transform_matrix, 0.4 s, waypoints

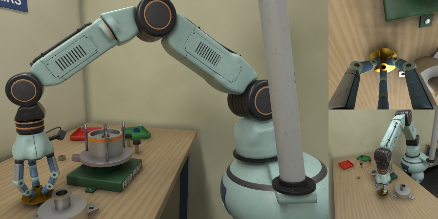R 481 321 32, 0 0 -100, -77 63 0, 15, tips 0 -15 146, 14 8 146, -14 8 146. Base. Camera 26 799 356, 25 -95 -20, -97 -26 0
matrix: -0.633 -0.774 -0.005 0.481 -0.774 0.633 -0.002 0.321 0.005 0.002 -1.000 0.032; gripper: 0.015; thumb: 0.000 -0.015 0.146; index: 0.014 0.008 0.146; middle: -0.014 0.008 0.146
base: 0.000 0.000 0.000

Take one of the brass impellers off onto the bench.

matrix: -0.634 -0.773 -0.002 0.481 -0.774 0.634 0.002 0.321 0.000 0.003 -1.000 0.018; gripper: 0.000; thumb: 0.000 -0.003 0.140; index: -0.001 -0.001 0.137; middle: 0.001 -0.001 0.137
